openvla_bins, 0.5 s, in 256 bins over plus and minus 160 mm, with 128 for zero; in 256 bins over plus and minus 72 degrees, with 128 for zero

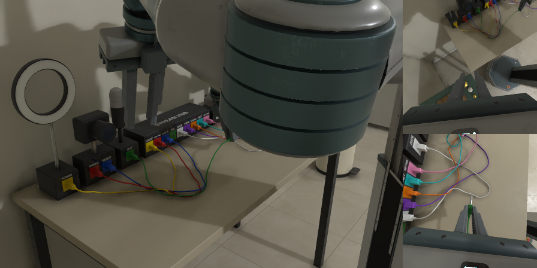R 105 9 1441, 23 75 62, 76 27 -60, 13. L -104 -28 706, -15 73 66, 89 -19 41, 28. Base. Camera 1425, 0 -91 -41

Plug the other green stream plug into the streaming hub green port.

77 121 130 128 61 98 0 128 128 128 128 128 128 57 128 128 128
